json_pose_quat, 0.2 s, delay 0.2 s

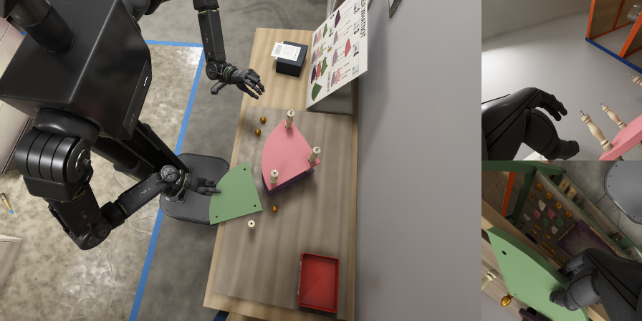R 296 -135 17, 100 -1 9, 9 1 -100, 10, tips 12 28 105, 20 51 106, 5 51 105, -9 36 47, -18 35 42. L 403 190 212, 82 -43 -37, -33 17 -93, 40, tips 13 -13 105, 20 -66 105, 5 -66 106, -9 -34 55, -18 -33 50. Base. Camera 491 -308 941, -14 32 -94, 98 17 -8
{"right": {"position": [0.296, -0.135, 0.017], "rotation": [0.522, -0.473, 0.481, -0.522], "gripper": 0.010, "thumb": [0.012, 0.028, 0.105], "index": [0.020, 0.051, 0.106], "middle": [0.005, 0.051, 0.105], "ring": [-0.009, 0.036, 0.047], "little": [-0.018, 0.035, 0.042]}, "left": {"position": [0.403, 0.190, 0.212], "rotation": [0.290, -0.430, 0.708, -0.478], "gripper": 0.040, "thumb": [0.013, -0.013, 0.105], "index": [0.020, -0.066, 0.105], "middle": [0.005, -0.066, 0.106], "ring": [-0.009, -0.034, 0.055], "little": [-0.018, -0.033, 0.050]}, "base": [0.000, 0.000, 0.000]}

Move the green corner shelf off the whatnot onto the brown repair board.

{"right": {"rotation": [0.523, -0.472, 0.481, -0.522], "gripper": 0.033, "thumb": [0.013, 0.016, 0.104], "index": [0.020, 0.062, 0.106], "middle": [0.005, 0.062, 0.105], "ring": [-0.009, 0.034, 0.052], "little": [-0.018, 0.034, 0.046]}, "left": {"middle": [0.005, -0.065, 0.106]}}
